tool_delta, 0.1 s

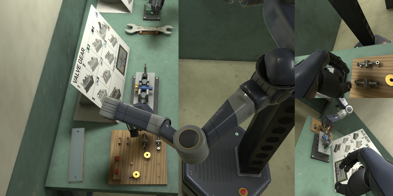R 45 994 1145, -13 96 -26, -41 -29 -86, 32, tips 15 24 124, 24 70 125, 6 70 125, -10 40 66, -21 39 59. L -14 1133 634, 1 100 1, -86 1 -51, 18, tips 15 -31 124, 23 -63 126, 6 -63 125, -10 -40 66, -21 -39 60. Base. Camera 1217, 0 83 56, 100 0 0

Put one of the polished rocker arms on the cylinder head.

R500500500t500500500i500500500m500500500r500500500l500500500 L500500502499500503500t500499500i500500500m500500500l501500500
